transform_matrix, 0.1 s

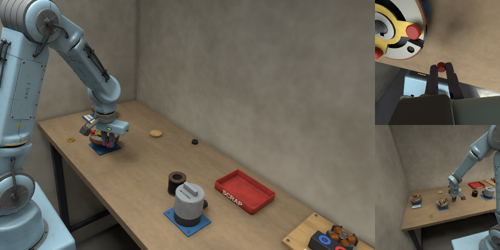R 399 115 79, 0 1 -100, 54 -84 0, 15. Camera -22 -714 633, 62 64 -46, 75 -66 9
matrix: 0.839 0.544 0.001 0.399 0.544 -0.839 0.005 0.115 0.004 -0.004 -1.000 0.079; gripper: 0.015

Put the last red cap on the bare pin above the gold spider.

matrix: 0.799 0.601 -0.007 0.415 0.601 -0.799 0.001 0.147 -0.005 -0.005 -1.000 0.109; gripper: 0.000
